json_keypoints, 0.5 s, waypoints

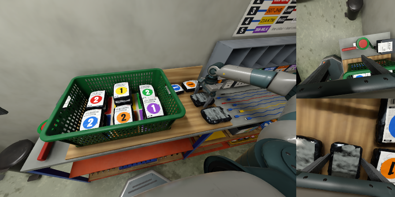R 509 -578 35, 0 0 -100, 99 -11 0, 128. L 444 435 295, 0 0 -100, 99 -12 0, 128. Base. Head -18 46. Camera 130 -26 595, 66 -22 -72, -31 -95 0
{"right": {"points": [509.7, -578.1, 154.8, 435.9, -570.0, 35.1, 582.5, -586.4, 34.5]}, "left": {"points": [443.5, 434.8, 414.5, 517.0, 426.8, 294.5, 370.0, 443.9, 294.6]}, "base": [0.0, 0.0, 0.000], "head": [-0.319, 0.799]}

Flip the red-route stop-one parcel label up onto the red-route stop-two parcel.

{"right": {"points": [509.3, -578.2, 153.8, 455.6, -572.3, 33.9, 562.5, -584.2, 33.7]}, "left": {"points": [443.4, 435.1, 414.8, 516.9, 426.8, 294.7, 369.9, 444.0, 294.8]}, "base": [0.0, -0.1, 0.000], "head": [-0.316, 0.800]}
